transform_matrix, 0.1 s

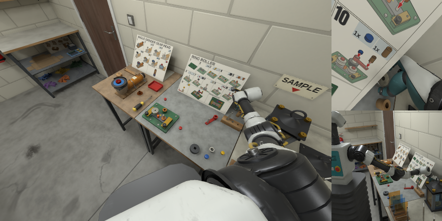R 381 -742 45, 0 0 -100, 50 -86 0, 63, tips 15 8 124, 23 85 125, 6 86 126, -10 40 66, -21 39 59. Base. Head -22 52. Camera 60 -35 701, 57 -23 -79, -38 -93 0
matrix: 0.865 0.502 0.000 0.381 0.502 -0.865 -0.003 -0.742 -0.001 0.003 -1.000 0.045; gripper: 0.063; thumb: 0.015 0.008 0.124; index: 0.023 0.085 0.125; middle: 0.006 0.086 0.126; ring: -0.010 0.040 0.066; little: -0.021 0.039 0.059
base: 0.000 0.000 0.000
head: -0.385 0.908

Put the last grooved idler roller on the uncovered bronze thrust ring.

matrix: 0.865 0.502 0.000 0.378 0.502 -0.865 -0.002 -0.741 -0.001 0.002 -1.000 0.027; gripper: 0.053; thumb: 0.015 0.013 0.124; index: 0.023 0.081 0.125; middle: 0.006 0.081 0.126
